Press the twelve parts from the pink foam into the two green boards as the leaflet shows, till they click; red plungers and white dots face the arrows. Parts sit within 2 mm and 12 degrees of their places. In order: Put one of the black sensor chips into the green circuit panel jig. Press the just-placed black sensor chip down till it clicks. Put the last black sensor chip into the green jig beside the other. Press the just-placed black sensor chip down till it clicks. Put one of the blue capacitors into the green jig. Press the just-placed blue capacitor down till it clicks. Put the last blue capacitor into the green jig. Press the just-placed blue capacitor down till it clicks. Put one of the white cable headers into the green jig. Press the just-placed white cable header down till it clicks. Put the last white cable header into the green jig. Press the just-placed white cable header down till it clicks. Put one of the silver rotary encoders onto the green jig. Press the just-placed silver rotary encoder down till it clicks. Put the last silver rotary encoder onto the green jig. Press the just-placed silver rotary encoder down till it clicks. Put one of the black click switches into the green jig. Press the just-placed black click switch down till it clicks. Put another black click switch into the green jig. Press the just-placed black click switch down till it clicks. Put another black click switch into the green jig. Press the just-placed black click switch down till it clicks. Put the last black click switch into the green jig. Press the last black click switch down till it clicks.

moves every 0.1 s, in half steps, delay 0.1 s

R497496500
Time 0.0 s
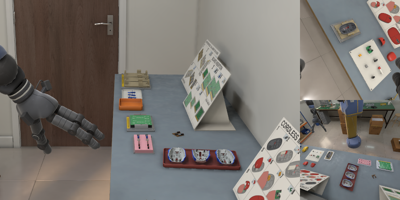C517 R449624550555579527578463449152t500408677i515590678m485590678e326521455

B502501499
B506503497
B512507494
B518510492
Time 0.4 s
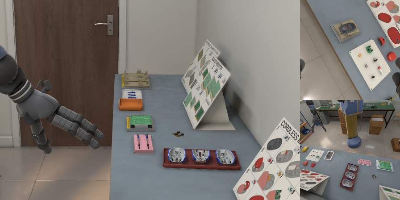C517 R449624550555579527578464449152t500408677i515590678m485590678e326521456

B524513489
B530516486
B536519484
B541522482
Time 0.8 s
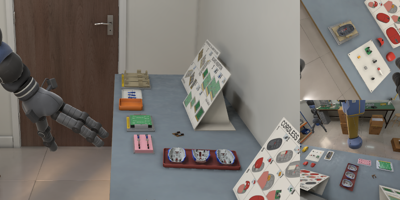C517 R452624554556579525576463446152t500408677i515590678m485590678e326521463

B545524479
B550526477
B554529476
B557530474
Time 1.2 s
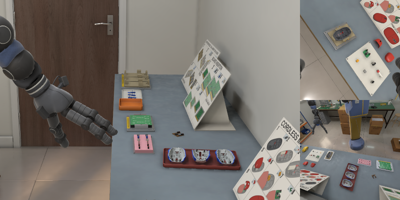C517 R458624560557579521572463441152t500408677i515590678m485590678e326521477

B559531473
B561532472
B563533471
B564533471
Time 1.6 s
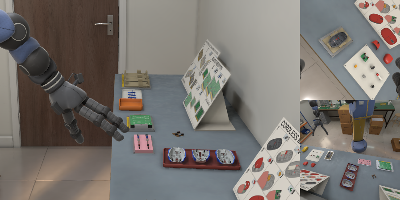C517 R467624568559579516567464435152t500408677i515590678m485590678e328521496

B563533471
B563533472
B562532472
B560531472
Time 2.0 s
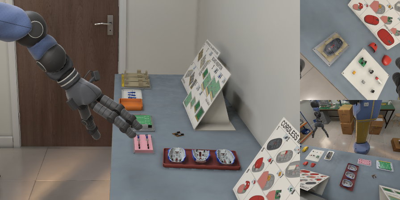C517 R476624575560579511561464430152t500408677i515590678m485590678e332521515

B558531474
B555529475
B551527476
B547525479
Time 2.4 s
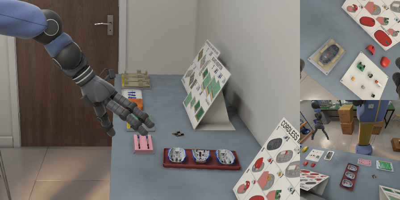C517 R485624580561579506555463425152t500408677i515590678m485590678e336521533

B543523481
B538520482
B532517485
B527515488
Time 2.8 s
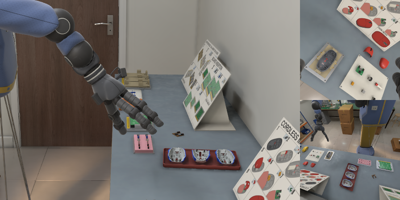C517 R492624584561579502551464422152t500408677i515590678m485590678e340521546

B521512491
B515508493
B509504496
hold
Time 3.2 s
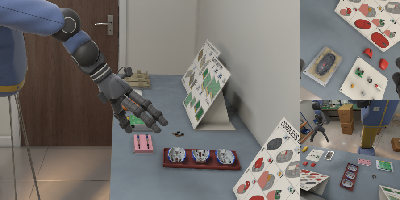C517 R495624586561579501549463421152t500408677i515590678m485590678e343521553

hold
hold
hold
hold
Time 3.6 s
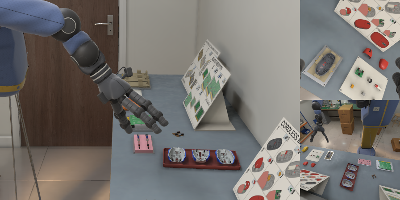C517 R495624585561579501548464420152t500408677i515590678m485590678e344521553

hold
hold
hold
hold
hold
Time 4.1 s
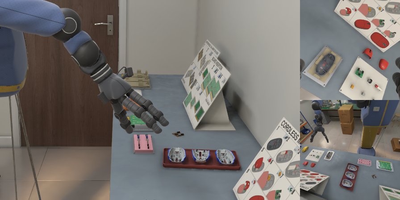C517 R496624586561579501549464421152t500408677i515590678m485590678e344521553

hold
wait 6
R498496509497496500500t500506500i500494500m500494500
R497496519493490502500t500512500i500488500m500488500
R494498533487482502500t500511500i500489500m500489500
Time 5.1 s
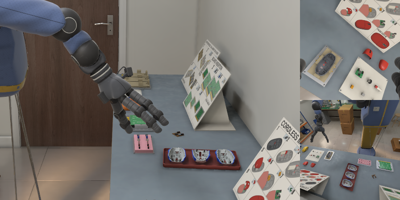C517 R495624587561579501550462422152t500412677i515586679m485586679e344521553

R494500546483474501500t500509499i500490499m500490499
R494502560477466501500t500507499i500490499m500490499
R495504571470460503500t500506500i500489500m500489500
R491508584468452503500t500506500i500488500m500488500
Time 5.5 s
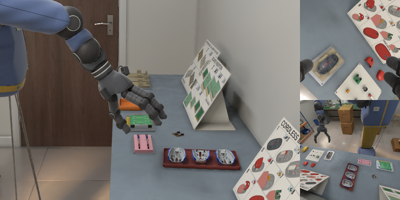C517 R494625597559580502566453442124t500425676i515571678m485571678e348522553

R491510592463444502500t500507500i500488500m500488500
R492512604460438502500t500508500i500488500m500488500
R489516612459434503500t500508500i500488500m500488500
R488520617456430503500t500508500i500488500m500488500
